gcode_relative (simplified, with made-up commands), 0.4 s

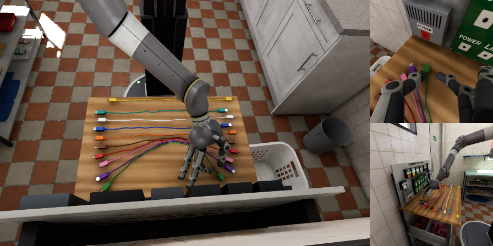R 677 94 861, 62 27 -73, 38 -92 -2, 24, tips 0 -24 176, 30 117 163, 0 23 178, -30 117 163. Camera 863 -119 1565, -45 17 -88, 16 98 11

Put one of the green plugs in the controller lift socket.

G91 G1 X17.8 Y21.5 Z-23.7 A0.2 B-0.2 C-11.2 S23.9
M100 (index) 0.0 -1.0 0.8
M100 (ring) 0.0 -1.0 0.8
